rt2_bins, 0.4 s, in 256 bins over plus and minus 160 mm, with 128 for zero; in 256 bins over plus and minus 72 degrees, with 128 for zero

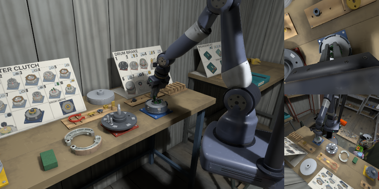R 469 -134 90, 31 -16 -94, -49 -87 -1, 13. Base. Camera 118 814 517, 37 -84 -39, -91 -41 1

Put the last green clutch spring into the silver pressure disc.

0 128 128 120 128 128 128 255 128 128 128
